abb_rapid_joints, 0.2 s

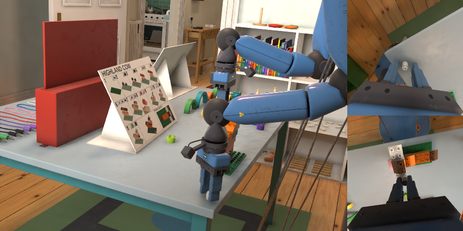R joints -32 -2 110 1 -109 30, 363 -34 173, -2 0 -100, -5 100 0, 15. L joints 17 -23 100 0 -78 -144, 266 272 20, 0 0 -100, 79 -61 0, 36. Torso joints 773. Base. Camera -66 1207 520, 42 -86 -29, -89 -46 7
T_ROB_R: MoveAbsJ [-32.3,-1.8,109.8,0.7,-108.7,29.7], vmax, fine, tool0;
T_ROB_R: g_MoveTo 14.6;
T_ROB_L: MoveAbsJ [17.0,-22.9,100.3,0.1,-77.5,-144.4], vmax, fine, tool0;
T_ROB_L: g_MoveTo 35.9;
Set_torso [773.0];
Set_base [0.0,0.0,0.0];

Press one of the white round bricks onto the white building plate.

T_ROB_R: MoveAbsJ [-32.2,-1.8,109.8,0.7,-108.7,29.6], vmax, fine, tool0;
T_ROB_R: g_MoveTo 0.0;
